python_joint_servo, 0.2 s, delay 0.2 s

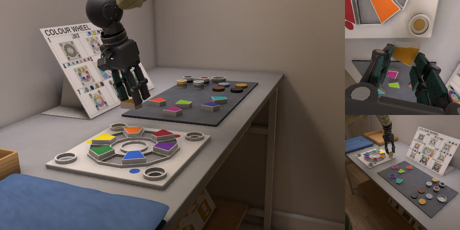R joints 122 22 47 97 -68 -78 -21, 756 -127 100, -6 -31 -95, 98 -19 0, 43. Torso joints 552. Camera 143 639 343, 52 -80 -30, -85 -53 -3
arm.servo_j([2.123, 0.384, 0.829, 1.692, -1.187, -1.363, -0.358])
arm.gripper.move(0.043)
torso.move(0.552)

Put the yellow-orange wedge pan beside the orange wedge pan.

arm.servo_j([2.089, 0.266, 0.866, 1.652, -1.090, -1.356, -0.127])
arm.gripper.move(0.033)
torso.move(0.553)
